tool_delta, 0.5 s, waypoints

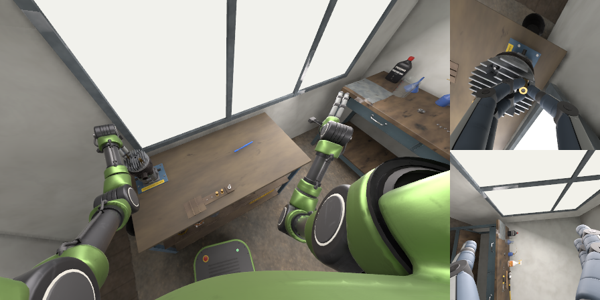R 488 493 561, 46 0 89, 0 -100 0, 126, tips 0 -87 139, 12 86 140, -12 85 140. L -561 754 493, 2 100 -4, -75 4 66, 1, tips 0 11 145, 12 -8 146, -12 -6 146. Base. Camera 1029, 0 82 57, 100 0 0

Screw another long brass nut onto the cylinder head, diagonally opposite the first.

R499500500500500500499t500500500i500501499m500500499 L501497497493490383520t500510500i500490500m500487501 B500500500
